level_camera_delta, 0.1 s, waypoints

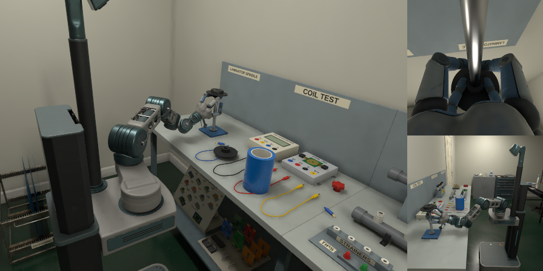R 111 450 1508, 66 -41 63, -70 -65 31, 50, tips 0 -30 154, 25 0 153, 0 39 157, -40 0 157. Base. Camera 649, 3 41 91, 100 -7 0

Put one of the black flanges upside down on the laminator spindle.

R500503500500500500485t500500500i500500500m500485496r516500495 B500500500
